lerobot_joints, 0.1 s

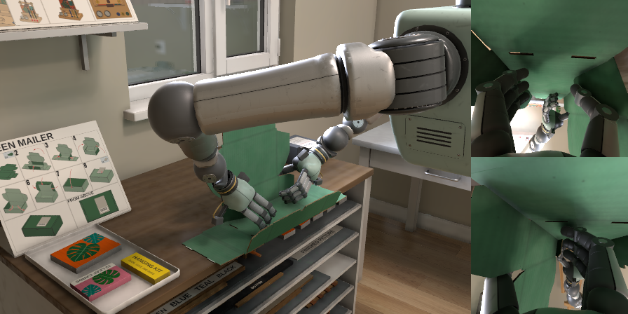R joints 76 54 -122 99 1 11 -38, 544 -127 819, 33 75 -58, -94 28 -17, 50, tips 0 -38 145, 23 26 145, 0 30 146, -23 30 147. L joints 79 39 -112 94 -32 17 -40, 503 44 819, -7 -65 -76, 99 -10 0, 69, tips 0 45 145, 23 -41 147, 0 -42 147, -23 -42 147. Torso joints 747. Base. Camera -194 923 1382, 62 -71 -34, -76 -65 -1
{"right_j1.pos": 76.0, "right_j2.pos": 54.2, "right_j3.pos": -121.6, "right_j4.pos": 99.1, "right_j5.pos": 1.0, "right_j6.pos": 10.7, "right_j7.pos": -38.4, "right_grip.pos": 39, "right_thumb_x.pos": 0.0, "right_thumb_y.pos": -37.5, "right_thumb_z.pos": 145.0, "right_index_x.pos": 23.0, "right_index_y.pos": 26.3, "right_index_z.pos": 145.0, "right_middle_x.pos": 0.0, "right_middle_y.pos": 29.8, "right_middle_z.pos": 146.4, "right_ring_x.pos": -23.0, "right_ring_y.pos": 30.3, "right_ring_z.pos": 146.9, "left_j1.pos": 79.4, "left_j2.pos": 38.9, "left_j3.pos": -111.7, "left_j4.pos": 94.0, "left_j5.pos": -31.7, "left_j6.pos": 16.9, "left_j7.pos": -39.8, "left_grip.pos": 55, "left_thumb_x.pos": 0.0, "left_thumb_y.pos": 44.6, "left_thumb_z.pos": 145.0, "left_index_x.pos": 23.0, "left_index_y.pos": -41.4, "left_index_z.pos": 146.6, "left_middle_x.pos": 0.0, "left_middle_y.pos": -42.0, "left_middle_z.pos": 146.8, "left_ring_x.pos": -23.0, "left_ring_y.pos": -41.8, "left_ring_z.pos": 146.5, "t1.pos": 746.7, "forward.pos": 0.0, "left.pos": 0.0, "turn_left.pos": 0.0}

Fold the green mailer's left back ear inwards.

{"right_j1.pos": 75.0, "right_j2.pos": 53.7, "right_j3.pos": -121.8, "right_j4.pos": 98.3, "right_j5.pos": 1.8, "right_j6.pos": 10.1, "right_j7.pos": -38.9, "right_grip.pos": 38, "right_thumb_x.pos": 0.0, "right_thumb_y.pos": -34.9, "right_thumb_z.pos": 144.8, "right_index_x.pos": 23.0, "right_index_y.pos": 27.5, "right_index_z.pos": 146.8, "right_middle_x.pos": 0.0, "right_middle_y.pos": 30.1, "right_middle_z.pos": 146.4, "right_ring_x.pos": -23.0, "right_ring_y.pos": 29.8, "right_ring_z.pos": 146.5, "left_j1.pos": 79.4, "left_j2.pos": 39.7, "left_j3.pos": -111.8, "left_j4.pos": 93.5, "left_j5.pos": -31.7, "left_j6.pos": 18.4, "left_j7.pos": -40.7, "left_grip.pos": 56, "left_thumb_x.pos": 0.0, "left_thumb_y.pos": 46.0, "left_thumb_z.pos": 145.0, "left_index_x.pos": 23.0, "left_index_y.pos": -41.7, "left_index_z.pos": 146.6, "left_middle_x.pos": 0.0, "left_middle_y.pos": -42.9, "left_middle_z.pos": 146.8, "left_ring_x.pos": -23.0, "left_ring_y.pos": -42.2, "left_ring_z.pos": 146.5, "t1.pos": 746.1, "forward.pos": 0.0, "left.pos": 0.0, "turn_left.pos": 0.0}
